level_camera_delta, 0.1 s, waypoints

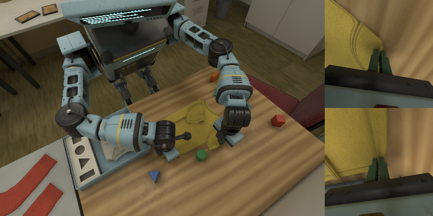R -22 692 224, 0 100 0, 50 0 -86, 5. L 221 692 281, 0 100 0, 52 0 -85, 5. Base. Camera 1456, -5 83 56, 100 6 0

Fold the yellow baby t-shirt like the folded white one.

R499504500500500500501 L500504501501500501501 B500500500
